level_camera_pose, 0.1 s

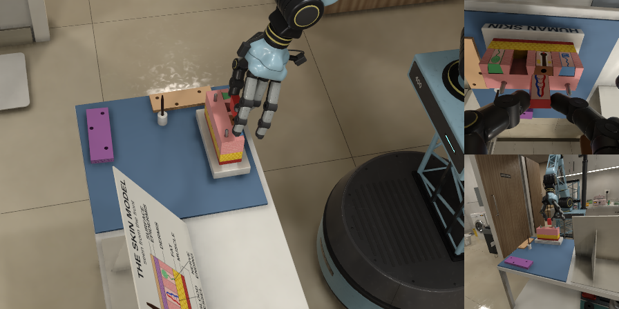R 104 1230 1103, -37 92 -14, 26 -4 -96, 21, tips 0 -25 175, 30 95 176, 0 19 178, -30 97 176. Camera 2237, 6 79 61, 100 -7 0
R526808526463592486526496404021t500500500i500500500m500500500r500500500

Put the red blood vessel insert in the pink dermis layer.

R524810533463592487526496403007t500509497i500499501m500486495r500499500
